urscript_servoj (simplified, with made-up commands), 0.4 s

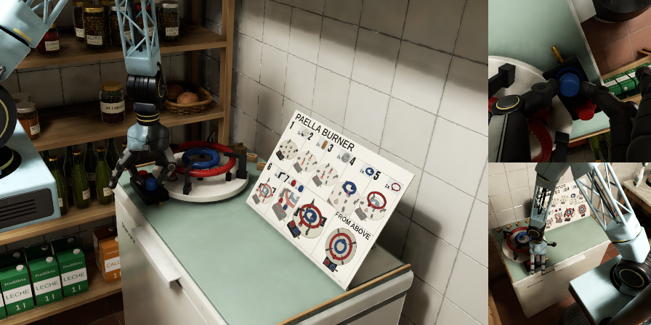R joints -22 40 6 128 -21 12 -102, 495 228 927, 1 0 -100, -86 52 -1, 26, tips 0 -26 176, 30 102 173, 0 23 178, -30 103 172. Torso joints 651. Base. Camera 20 -906 1623, 51 73 -46, 83 -55 5
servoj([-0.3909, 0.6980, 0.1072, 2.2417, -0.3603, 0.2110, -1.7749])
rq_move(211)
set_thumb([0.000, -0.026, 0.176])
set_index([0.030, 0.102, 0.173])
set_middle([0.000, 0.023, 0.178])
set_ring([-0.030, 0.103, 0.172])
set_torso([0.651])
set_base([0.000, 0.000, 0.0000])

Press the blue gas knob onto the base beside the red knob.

servoj([-0.3965, 0.7112, 0.1010, 2.2382, -0.3634, 0.2007, -1.7711])
rq_move(239)
set_thumb([0.000, 0.006, 0.160])
set_index([0.030, 0.098, 0.175])
set_middle([0.000, -0.023, 0.151])
set_ring([-0.030, 0.096, 0.175])
set_base([0.000, 0.000, 0.0002])
